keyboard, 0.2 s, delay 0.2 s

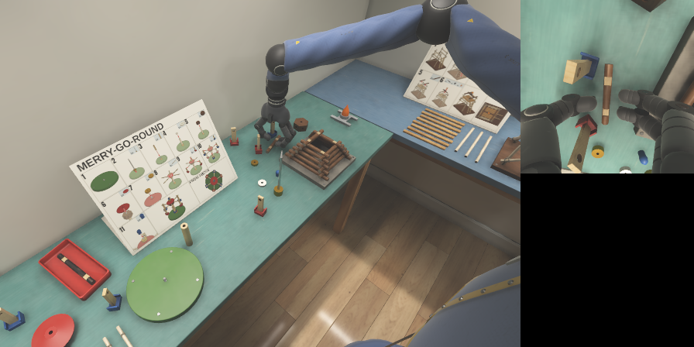R 64 761 904, 0 100 0, 88 0 -48, 31, tips 0 -27 159, 15 26 160, -15 26 161. Base. Camera 783, 1 72 69, 100 -1 0

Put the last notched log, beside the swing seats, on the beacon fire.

> d1 f10 x10 thumb 0 5 0 index 0 -6 0 middle 0 -6 0
